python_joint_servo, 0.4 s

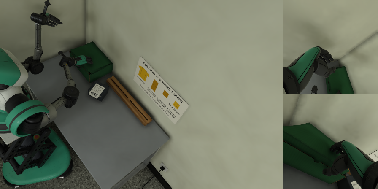R joints 71 -7 -90 58 10 -70 88, 612 131 121, 37 -4 -93, 93 -7 37, 75, tips 15 2 125, 21 92 126, 4 93 126, -13 92 121, -28 94 108. L joints 53 -2 6 115 -30 -115 80, 544 311 433, 75 -22 -63, -6 -96 27, 20, tips 15 -29 124, 21 -64 125, 4 -65 125, -12 -65 121, -28 -68 110. Torso joints 312. Base. Camera -82 -816 1534, 50 27 -82, 70 -69 19
right.servo_j([1.246, -0.125, -1.575, 1.021, 0.171, -1.225, 1.529])
right.gripper.move(0.075)
right.move_thumb(0.015, 0.002, 0.125)
right.move_index(0.021, 0.092, 0.126)
right.move_middle(0.004, 0.093, 0.126)
right.move_ring(-0.013, 0.092, 0.121)
right.move_little(-0.028, 0.094, 0.108)
left.servo_j([0.925, -0.041, 0.109, 2.014, -0.517, -2.011, 1.400])
left.gripper.move(0.020)
left.move_thumb(0.015, -0.029, 0.124)
left.move_index(0.021, -0.064, 0.125)
left.move_middle(0.004, -0.065, 0.125)
left.move_ring(-0.012, -0.065, 0.121)
left.move_little(-0.028, -0.068, 0.110)
torso.move(0.312)
base.move(0.000, 0.000, 0.000)

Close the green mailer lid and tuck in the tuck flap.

right.servo_j([1.232, -0.131, -1.579, 1.004, 0.165, -1.214, 1.535])
right.gripper.move(0.074)
right.move_thumb(0.015, 0.001, 0.125)
right.move_index(0.022, 0.091, 0.126)
right.move_middle(0.004, 0.090, 0.125)
right.move_ring(-0.013, 0.093, 0.121)
right.move_little(-0.028, 0.095, 0.108)
left.move_thumb(0.015, -0.029, 0.125)
left.move_ring(-0.013, -0.066, 0.121)
left.move_little(-0.028, -0.068, 0.109)
